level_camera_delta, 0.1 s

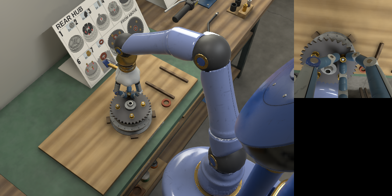R -62 1045 797, 1 100 0, 87 -1 49, 16, tips 0 -16 146, 14 8 147, -14 8 146. Camera 1157, 0 80 60, 100 0 0

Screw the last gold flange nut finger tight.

R501500500499442500501t500500500i501500499m499501499
